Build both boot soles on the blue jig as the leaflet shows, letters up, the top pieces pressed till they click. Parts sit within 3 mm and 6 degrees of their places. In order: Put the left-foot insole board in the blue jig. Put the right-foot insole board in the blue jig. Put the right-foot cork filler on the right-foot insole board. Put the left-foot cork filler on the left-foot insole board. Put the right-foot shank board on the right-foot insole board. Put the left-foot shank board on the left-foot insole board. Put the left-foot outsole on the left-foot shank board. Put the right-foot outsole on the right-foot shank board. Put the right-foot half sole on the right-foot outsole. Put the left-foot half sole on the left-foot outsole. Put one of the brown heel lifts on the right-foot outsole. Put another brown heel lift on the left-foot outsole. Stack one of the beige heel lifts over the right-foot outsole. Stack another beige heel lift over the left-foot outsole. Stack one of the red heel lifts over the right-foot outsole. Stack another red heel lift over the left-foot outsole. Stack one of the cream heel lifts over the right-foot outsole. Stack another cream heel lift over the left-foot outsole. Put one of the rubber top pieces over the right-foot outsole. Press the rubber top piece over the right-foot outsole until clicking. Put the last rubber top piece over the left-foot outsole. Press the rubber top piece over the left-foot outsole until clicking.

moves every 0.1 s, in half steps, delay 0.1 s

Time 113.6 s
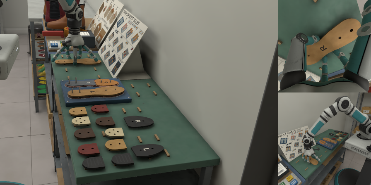C525 R425657673500600500476500597059t500463648i612463629m520529648r477533647l388463629e393525604

Rt500511497m494488496r503492499
Rt500512496m494486495r503491498
Rt500514494m494485494r503491497
Rt500516493m495484493r503491496
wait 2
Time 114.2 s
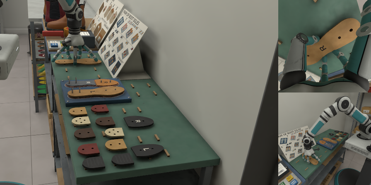C525 R425657673500600500476500597056t500463647i612463629m519527647r478531646l388463629e393525604

R500486497t500503499m501499500r499501500
R499472496t500505499r499501501
R501456490t500507498m501498500r498501501
R504444482t500510498m500496500r498499502
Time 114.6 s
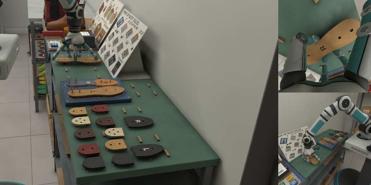C525 R425654672500600500476500597059t500463647i612463629m520529647r477533647l388463629e393524603

R512438462t500511497m499493499r499497501
R521442439t500511497m497490497r501497500
R527454421
R533468409
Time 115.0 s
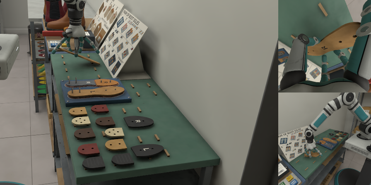C525 R429642663500600500475500597057t500468647i612463629m523530649r476531648l388463629e392515595

R534482402t500496500i499501501m495495497r501501499
R536492401t500494500i496502502m492491495
R534496402t500492500i495502503m490488493
R533496401i495502503m491487493
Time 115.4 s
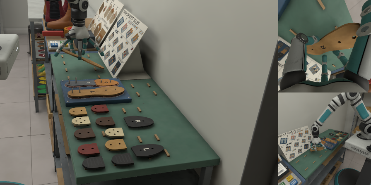C525 R436639642500600501476499597057t500462647i610464631m518528646r477531647l388463629e393506583

R534496399t500503499m495489496
R536498401t500512497i502500499m501492499
R536498401
R534498402
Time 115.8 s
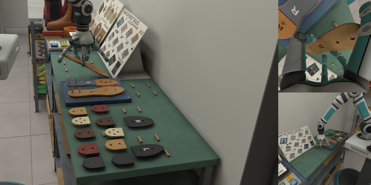C525 R444639621499600501475499597056t500459647i608465632m515524645r477531647l388463629e395502573

R532498408t500510499i505498496m506504502
R529498416t500513498i506497495m507505502
R525500429t500515498i503498497m506505502
R519504443t500512497i499500500m502499500
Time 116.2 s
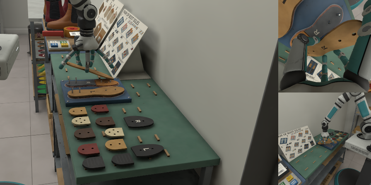C525 R451639603500600501475499597057t500468647i614463627m524531648r477531647l388463629e396499564

R511510463t500505499i498501502m495492498
R505512480t500497499m493490497
hold
R499500496
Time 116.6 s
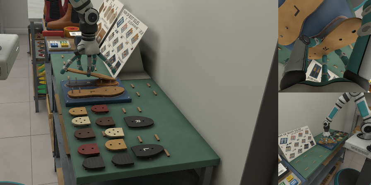C525 R453641596500600500475500597057t500470646i612463629m525532648r477531647l388463629e398499562

hold
hold
hold
hold
hold
